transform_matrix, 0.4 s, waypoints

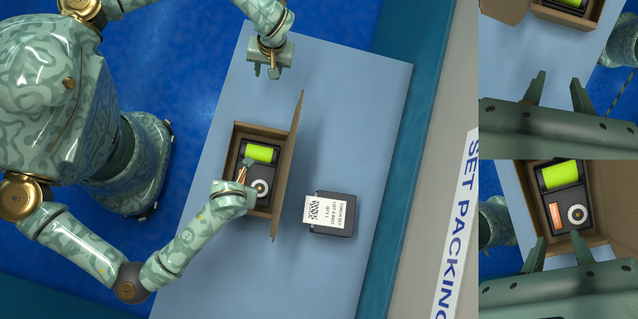R 566 -97 155, 3 25 -97, 100 -2 3, 42. L 579 217 198, 2 -16 -99, -100 -3 -2, 42. Base. Camera 608 -219 1241, -5 18 -98, 98 21 -1
right matrix: 0.016 0.999 0.034 0.566 0.968 -0.024 0.251 -0.097 0.252 0.029 -0.967 0.155; gripper: 0.042
left matrix: 0.022 -0.999 0.024 0.579 -0.987 -0.025 -0.160 0.217 0.160 -0.020 -0.987 0.198; gripper: 0.042
base: 0.000 0.000 0.000

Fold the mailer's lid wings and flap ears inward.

right matrix: 0.032 0.997 0.068 0.593 0.883 -0.059 0.466 -0.180 0.469 0.045 -0.882 0.195
left matrix: 0.031 -0.998 0.051 0.596 -0.949 -0.046 -0.311 0.206 0.313 -0.038 -0.949 0.214
